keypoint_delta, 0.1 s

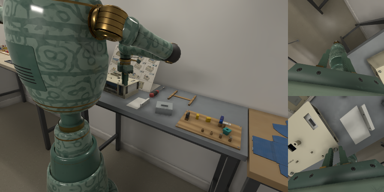R -92 366 972, 0 100 0, 59 0 -80, 19. L -547 309 1149, 0 100 0, 99 0 12, 38. Base. Camera 1332, 3 42 91, 100 -7 0

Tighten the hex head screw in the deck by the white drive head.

R500500500494501495506501506 L500500500 B500500500
